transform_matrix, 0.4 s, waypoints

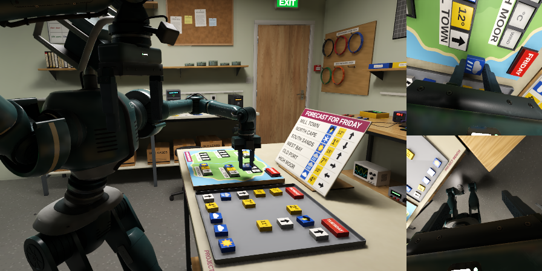R 358 -213 366, 0 0 -100, 0 -100 0, 110. L 393 423 76, 1 0 -100, 83 56 1, 35. Base. Camera 648 -583 433, -40 89 -22, 92 40 -2
right matrix: 1.000 0.000 -0.001 0.358 0.000 -1.000 0.001 -0.213 -0.001 -0.001 -1.000 0.366; gripper: 0.110
left matrix: -0.561 0.827 0.012 0.393 0.827 0.562 0.000 0.423 -0.007 0.010 -1.000 0.076; gripper: 0.035
base: 0.000 0.000 0.000

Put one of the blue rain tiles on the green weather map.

right matrix: 1.000 0.000 0.000 0.358 0.000 -1.000 0.000 -0.213 0.000 0.000 -1.000 0.366
left matrix: -0.554 0.832 0.011 0.311 0.832 0.554 0.000 0.542 -0.006 0.009 -1.000 0.075; gripper: 0.027
